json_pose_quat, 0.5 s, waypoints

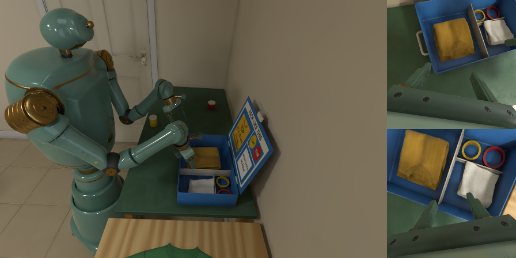R 536 -63 910, 27 19 -94, 57 -82 0, 65. L 468 173 957, 45 -21 -87, -43 -90 0, 86. Base. Camera 558 -741 1597, -1 80 -59, 100 6 5
{"right": {"position": [0.536, -0.063, 0.910], "rotation": [0.052, -0.941, -0.294, -0.160], "gripper": 0.065}, "left": {"position": [0.468, 0.173, 0.957], "rotation": [0.057, 0.943, -0.212, 0.250], "gripper": 0.086}, "base": [0.000, 0.000, 0.000]}

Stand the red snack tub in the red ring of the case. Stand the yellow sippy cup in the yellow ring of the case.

{"right": {"position": [0.536, -0.062, 0.910]}, "base": [-0.018, 0.101, -0.045]}
